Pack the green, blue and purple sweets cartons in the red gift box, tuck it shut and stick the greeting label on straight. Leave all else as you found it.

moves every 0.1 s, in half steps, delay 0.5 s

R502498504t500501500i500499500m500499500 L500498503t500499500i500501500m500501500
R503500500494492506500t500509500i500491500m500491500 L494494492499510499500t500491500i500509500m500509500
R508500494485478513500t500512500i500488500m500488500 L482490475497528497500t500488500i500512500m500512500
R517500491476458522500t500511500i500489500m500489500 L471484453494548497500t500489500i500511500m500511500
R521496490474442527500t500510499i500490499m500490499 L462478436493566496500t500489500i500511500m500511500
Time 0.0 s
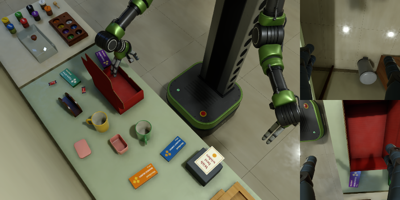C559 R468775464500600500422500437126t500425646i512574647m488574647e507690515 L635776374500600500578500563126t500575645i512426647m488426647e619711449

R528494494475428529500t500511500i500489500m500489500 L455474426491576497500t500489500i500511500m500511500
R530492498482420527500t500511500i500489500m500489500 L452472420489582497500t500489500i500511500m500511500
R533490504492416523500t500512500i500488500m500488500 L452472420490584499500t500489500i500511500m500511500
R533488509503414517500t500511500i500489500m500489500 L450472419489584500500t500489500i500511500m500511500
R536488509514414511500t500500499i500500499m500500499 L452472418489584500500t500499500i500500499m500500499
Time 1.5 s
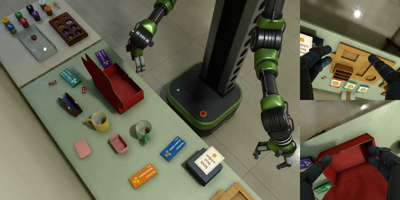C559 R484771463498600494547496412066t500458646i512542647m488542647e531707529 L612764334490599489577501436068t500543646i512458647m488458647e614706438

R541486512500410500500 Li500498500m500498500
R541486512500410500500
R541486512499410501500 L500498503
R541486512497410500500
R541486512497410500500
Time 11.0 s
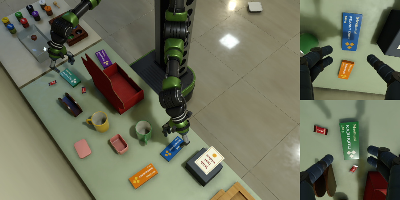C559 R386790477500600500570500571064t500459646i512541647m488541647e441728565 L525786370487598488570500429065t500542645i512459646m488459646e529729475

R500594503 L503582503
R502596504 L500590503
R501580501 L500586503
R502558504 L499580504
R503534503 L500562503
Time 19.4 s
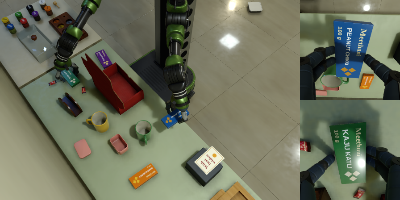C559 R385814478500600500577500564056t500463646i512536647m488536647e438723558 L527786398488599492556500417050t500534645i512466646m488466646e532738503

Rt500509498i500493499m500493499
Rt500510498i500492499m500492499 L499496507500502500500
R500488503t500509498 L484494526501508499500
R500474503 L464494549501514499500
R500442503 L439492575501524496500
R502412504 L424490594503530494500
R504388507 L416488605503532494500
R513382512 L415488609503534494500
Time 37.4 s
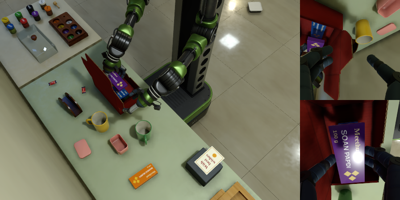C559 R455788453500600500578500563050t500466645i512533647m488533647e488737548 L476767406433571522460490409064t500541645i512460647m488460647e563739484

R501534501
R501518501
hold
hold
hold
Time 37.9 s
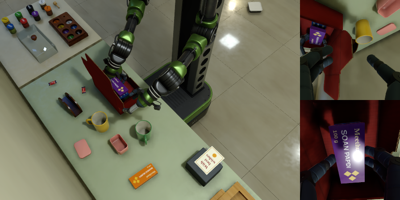C559 R455802453500600500578500563050t500466645i512533647m488533647e488737548 L476767406433571522460490409064t500541645i512460647m488460647e563739484

Rt500506499i500494499m500494499
Rt500502500i500498500m500498500
Rt500499500i500501500m500501500
Rt500498500i500502500m500502500
Rt500497500i500504500m500504500
R500500503t500496500i500505500m500505500
Rt500495500i500505500m500505500
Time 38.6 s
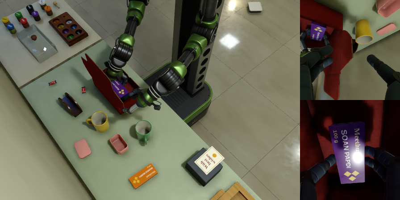C559 R455805453500600500578500563051t500465645i512534647m488534647e488737547 L476767406433571522460490409064t500541645i512460647m488460647e563739484

R500500503
hold
hold
R500494503
R501470501
R501442501
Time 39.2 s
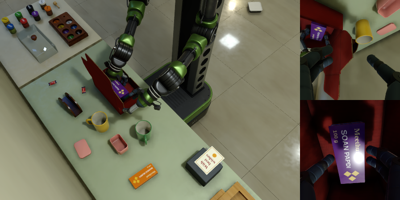C559 R455806453500600500578500563063t500459645i512540647m488540647e488737548 L476767406433571522460490409064t500541645i512460647m488460647e563739484

R506408506
R512392517499502499500
R518404545491508495500
R516426576483516492500
R491442599477520489500
R460444606474522489500
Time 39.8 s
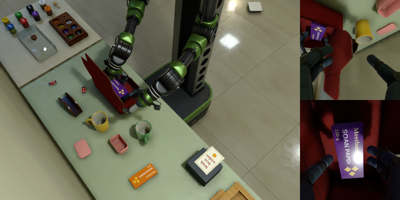C559 R455798453500600499578501563064t500459645i512540647m488540647e488737548 L476767406433571522460490409064t500541645i512460647m488460647e563739484

R434440606473522491500
R423440603474520492500
R422440602476520493500
R420440598474520495500
R411442584473522496500
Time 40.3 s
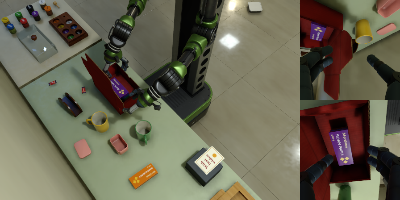C559 R455782466504599488584503555064t500459645i512540647m488540647e492739565 L476767406433571522460490409064t500541645i512460647m488460647e563739484

R399448562470524496500
R390462516470526496500
R388478475472524498500
R401490450476520499500
R423496451480516500500
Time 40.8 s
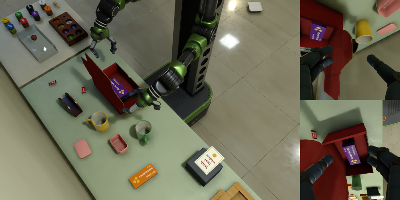C559 R438770486507595469591507541064t500459645i512540647m488540647e501738578 L476767406433571522460490409064t500541645i512460647m488460647e563739484

R454498467
R478498485
hold
hold
hold
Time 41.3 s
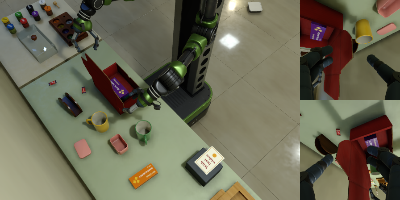C559 R417765483502587451596511524064t500459645i512540647m488540647e496739570 L475767406433571522460490409064t500541645i512460647m488460647e563739484

hold
R503506497t500505500i500495500m500495500 L494506503t500495500i500505500m500505500
R503514494 L490510507
R503520491t500505500i500495500m500495500 L486516509t500495500i500505500m500505500
R503522489t500505500i500495500m500495500 L485516510t500495500i500505500m500505500
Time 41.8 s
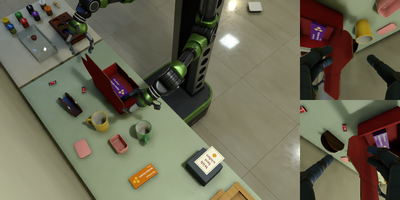C559 R414765480501586448597512522064t500459645i512540647m488540647e494739569 L476767406433571522460490409064t500541645i512460647m488460647e563739484

R500524486t500505500i500495500m500495500 L480520509t500495500i500505500m500505500
R501528484t500505500i500495500m500495500 L478524509t500495500i500505500m500505500
R502530483t500505500i500495500m500495500 L478524509t500495500i500505500m500505500
R502528483t500505500i500494500m500495500 L479524510t500495500i500505500m500505500
R503524486t500505500i500494500m500495500 L482520507t500495500i500505500m500505500
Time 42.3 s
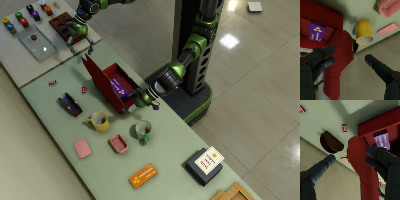C559 R414767479501586448597512522054t500464645i512535647m488535647e494739569 L473769407433571522460490409054t500536645i512465647m488465647e563739484

R500520489t500505500i500494500m500495500 L485516507t500496500i500505500m500505500
R501516493t500505500i500494500m500495500 L489512506t500495500i500505500m500505500
R501512493t500505500i500494500m500495500 L490508504t500496500i500505500m500505500
R501508496t500505500i500494500m500495500 L494508503t500496500i500505500m500505500
R501506496t500505500i500494500m500495500 L494504503t500496500i500505500m500505500
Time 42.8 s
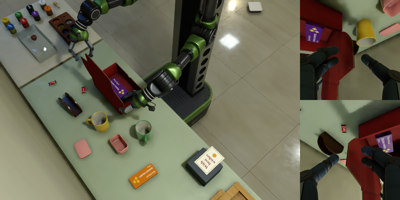C559 R414773475501586449597512522039t500472645i512527647m488528647e493739568 L469774408433571522460490409040t500529645i512472647m488472647e563739483

Rt500505500i500494500m500495500 L497502503t500496500i500505500m500505500
Rt500505500i500494500m500495500 Lt500496500i500505500m500505500
R501500501t500505500i500494500m500495500 L500500503t500496500i500505500m500505500
R501500501t500505500i500494500m500495500 L501500501t500496500i500505500m500505500
Rt500505500i500494500m500494500 Lt500496500i500505500m500505500
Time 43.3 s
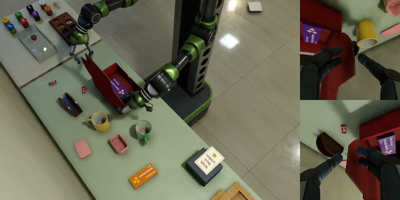C559 R414776474501586448597512522024t500479645i512519647m488521647e492739567 L467776409433571522460490409027t500523645i512479647m488479647e562739482

R503500503500502500500t500505500i500494500m500494500 L503500503500496500500t500496500i500505500m500505500
R511500508501514496500t500505500i500494499m500494499 L510500513504484498500t500496500i500505500m500505500
R521500512503526489500t500502500i500495499m500499499 L517500522510472496500t500496500i500505500m500506500
R531500516503538486500t500505498i500496498m500495498 L526498533514462497500t500496500i500505500m500500499
R537498516501542484500t500511494i500493496m500490496 L526498539513456498500t500501500i500505500
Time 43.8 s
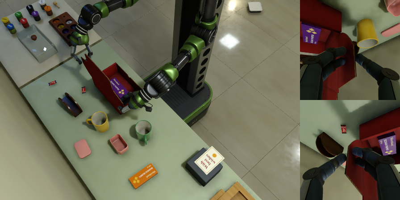C559 R414776473501586448597512522010t500486645i512511647m488515647e492739567 L466777409433571522460490409014t500517645i512486647m488485647e562739482

R539500515497544486500t500515492i500490495m500487495 L526500545514454503500t500499499i500501499m500502499
R541500512493544485500i500492496 L522502549514456505500t500493497i500504498m500508498
R544500509490544485500m500486495 L518504551517458511500t500486494i500507496m500512496
R545502505488542483500 L512506553517458514500t500482492i500510495m500513495
R545504502486542483500 L507508554517458517500
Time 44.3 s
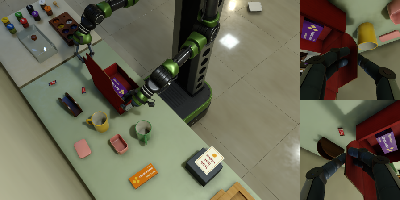C559 R418777476498586450600505505001t500489645i512504645m488512647e494739569 L470777413431572513477497403006t500514646i512492647m488489646e568739489

R544506498483540483500m500489495 L503510552516458518500t500487494
R542508493480540486500 L498512548513460521500t500488495
R541508489477538486500 L495514545510460524500i500508496
R539510488476538491500i500491496m500491496 L495518543505460524500
R537510488477538495500 L495520540499462524500
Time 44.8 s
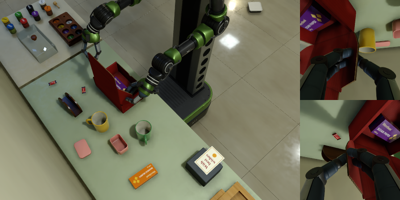C559 R427777477491584446597494475000t500491644i512503644m488509646e497739574 L473778422425566499508507401000t500511644i512497644m488493645e579736496

R537512488476538502500 L501526534491468527500
R534514488476538508500i500489495 L505532530484478531500t500490496i500512495m500508497
R531520494473530516500 L512538522477488533500
R528524502472522523500 L516542518472498535500
R523528511472510529500 L519546512468508533500i500513493
